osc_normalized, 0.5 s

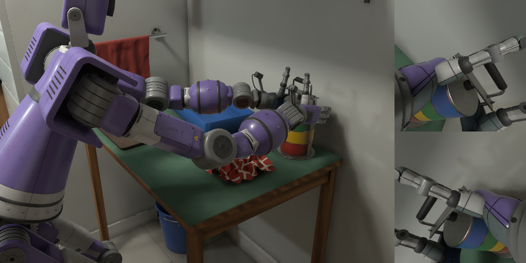R 789 -68 953, 40 91 -14, 87 -42 -27, 96, tips 122 1 31, 26 139 103, 4 146 109, -17 139 103. L 794 -85 949, 51 -85 -15, -80 -53 27, 96, tips 122 -3 33, 25 -138 104, 4 -147 109, -16 -140 103. Base. Camera -108 -1020 1461, 42 80 -43, 88 -47 -2

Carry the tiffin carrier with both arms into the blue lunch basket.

[0.000, 0.001, 0.080, 0.000, 0.000, 0.000, -1.00, 0.000, 0.000, 0.000, 0.000, 0.000, 0.000, 0.000, 0.000, 0.000, 0.000, 0.000, 0.000, 0.001, -0.006, 0.080, 0.003, 0.004, 0.002, -1.00, 0.000, 0.000, 0.000, 0.000, 0.000, 0.000, 0.000, 0.000, 0.000, -0.002, -0.008, -0.016, 0.000, 0.000, 0.000]
